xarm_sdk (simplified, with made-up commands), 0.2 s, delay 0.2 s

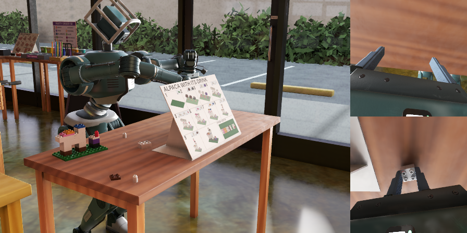R 407 128 18, 1 0 -100, -95 -32 -1, 30. L 269 351 117, -1 0 -100, 0 -100 0, 110. Base. Camera 1520 -1263 503, -62 74 -24, 77 64 1
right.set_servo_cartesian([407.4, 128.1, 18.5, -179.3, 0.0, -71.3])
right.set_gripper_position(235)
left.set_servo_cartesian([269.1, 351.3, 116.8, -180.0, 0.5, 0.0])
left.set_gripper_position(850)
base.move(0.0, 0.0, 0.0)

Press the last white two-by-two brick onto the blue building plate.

right.set_servo_cartesian([406.2, 122.4, 37.3, -179.3, 0.0, -71.5])
right.set_gripper_position(0)
left.set_servo_cartesian([269.3, 351.3, 116.9, -179.9, 0.5, 0.0])
base.move(-0.1, -0.2, 0.0)
